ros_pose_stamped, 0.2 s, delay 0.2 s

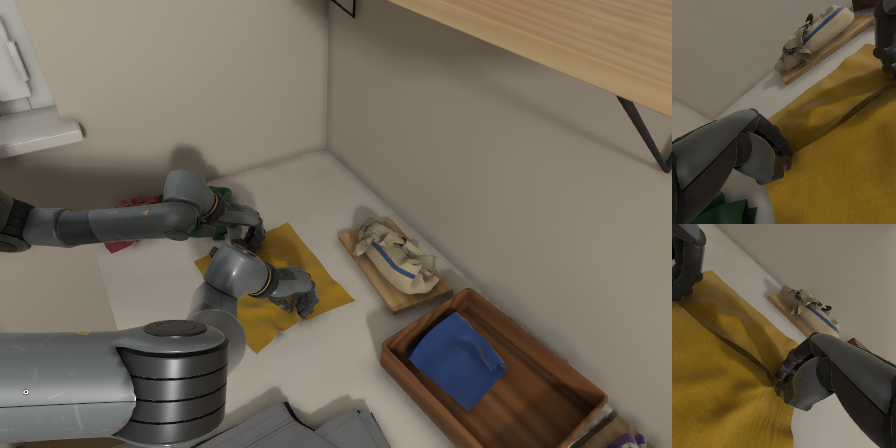R 574 51 15, 5 2 -100, 97 23 5, 0, tips 17 42 121, 24 57 124, 6 59 124, -13 56 121. L 535 251 15, 3 0 -100, -98 -20 -2, 0, tips 18 -45 120, 24 -56 123, 6 -57 123, -13 -55 121. Camera 405 -538 740, 31 70 -64, 92 -38 3
right_pose: {position: {x: 0.5738, y: 0.0513, z: 0.0150}, orientation: {x: 0.619, y: 0.785, z: 0.021, w: 0.014}}
right_gripper: {position: 0.0000}
right_thumb: {thumb_x: 0.0171, thumb_y: 0.0421, thumb_z: 0.1210}
right_index: {index_x: 0.0245, index_y: 0.0575, index_z: 0.1237}
right_middle: {middle_x: 0.0056, middle_y: 0.0594, middle_z: 0.1237}
right_ring: {ring_x: -0.0133, ring_y: 0.0557, ring_z: 0.1213}
left_pose: {position: {x: 0.5348, y: 0.2512, z: 0.0147}, orientation: {x: -0.776, y: 0.631, z: -0.011, w: 0.007}}
left_gripper: {position: 0.0000}
left_thumb: {thumb_x: 0.0176, thumb_y: -0.0452, thumb_z: 0.1203}
left_index: {index_x: 0.0243, index_y: -0.0558, index_z: 0.1229}
left_middle: {middle_x: 0.0056, middle_y: -0.0571, middle_z: 0.1231}
left_ring: {ring_x: -0.0133, ring_y: -0.0550, ring_z: 0.1210}

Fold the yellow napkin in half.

right_pose: {position: {x: 0.5732, y: 0.0509, z: 0.0240}, orientation: {x: 0.619, y: 0.785, z: 0.019, w: 0.013}}
right_thumb: {thumb_x: 0.0185, thumb_y: 0.0539, thumb_z: 0.1162}
right_index: {index_x: 0.0235, index_y: 0.0490, index_z: 0.1207}
right_middle: {middle_x: 0.0056, middle_y: 0.0545, middle_z: 0.1218}
right_ring: {ring_x: -0.0134, ring_y: 0.0549, ring_z: 0.1213}
left_pose: {position: {x: 0.5358, y: 0.2519, z: 0.0287}, orientation: {x: -0.775, y: 0.632, z: 0.001, w: -0.002}}
left_gripper: {position: 0.0197}
left_thumb: {thumb_x: 0.0167, thumb_y: -0.0297, thumb_z: 0.1234}
left_index: {index_x: 0.0249, index_y: -0.0647, index_z: 0.1245}
left_middle: {middle_x: 0.0056, middle_y: -0.0645, middle_z: 0.1244}
left_ring: {ring_x: -0.0139, ring_y: -0.0645, ring_z: 0.1210}
